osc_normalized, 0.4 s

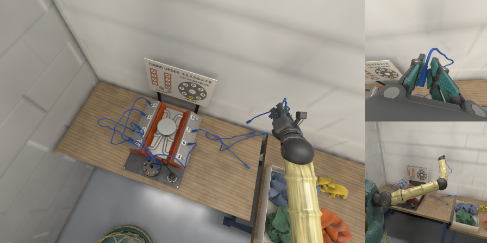R 890 -776 673, 87 -15 -47, -35 -86 -36, 16. Base. Camera 527 -365 1303, 40 -3 -91, 7 -100 6

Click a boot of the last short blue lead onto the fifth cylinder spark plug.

[0.000, -0.005, -0.001, 0.000, 0.000, 0.000, 0.85, 0.000, 0.000, 0.000]
